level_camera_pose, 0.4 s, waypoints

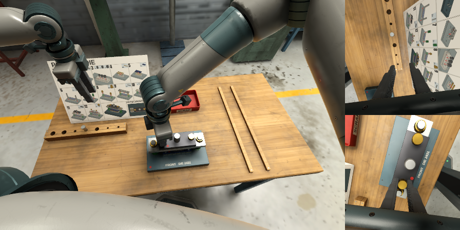R -38 547 254, 0 100 0, 27 0 -96, 23. L -310 453 396, 0 100 0, -11 0 99, 38. Base. Head 12 56. Camera 689, 0 83 56, 100 0 0
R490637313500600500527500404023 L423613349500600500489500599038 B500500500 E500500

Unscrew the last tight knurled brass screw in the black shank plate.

R491637313500600500597500475000
